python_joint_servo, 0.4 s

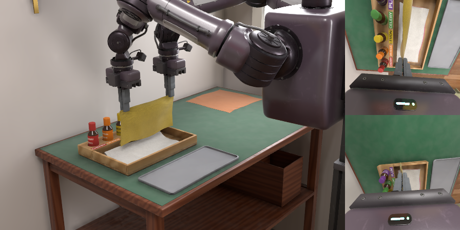R joints 114 2 -121 67 -72 33 -115, 570 -23 160, 0 -1 -100, -100 3 0, 2. L joints 120 23 -130 79 -68 32 52, 575 180 160, 0 0 -100, -100 3 0, 2. Torso joints 683. Base. Camera -445 1079 598, 64 -70 -33, -74 -67 -3
right.servo_j([1.992, 0.030, -2.113, 1.166, -1.256, 0.584, -2.003])
right.gripper.move(0.002)
left.servo_j([2.094, 0.394, -2.260, 1.387, -1.190, 0.552, 0.908])
left.gripper.move(0.002)
torso.move(0.683)
base.move(0.000, 0.000, 0.000)

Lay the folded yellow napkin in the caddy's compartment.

right.servo_j([1.948, -0.162, -2.173, 0.907, -1.259, 0.687, -2.057])
right.gripper.move(0.000)
left.servo_j([2.085, 0.421, -2.320, 1.292, -1.193, 0.583, 0.782])
left.gripper.move(0.000)
base.move(0.000, 0.000, 0.001)
